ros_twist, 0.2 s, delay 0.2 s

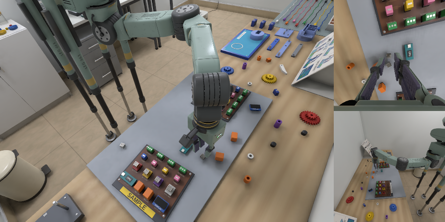R 811 -188 71, -1 0 -100, -98 20 1, 24. Base. Camera 931 -441 570, -47 47 -75, 78 61 -10

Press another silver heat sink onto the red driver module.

twist: {linear: {x: 0.000, y: 0.000, z: -0.013}, angular: {x: 0.00, y: 0.00, z: 0.00}}
gripper: {position: 0.024}
cmd_vel: {linear: {x: 0.000, y: 0.000}, angular: {z: 0.00}}
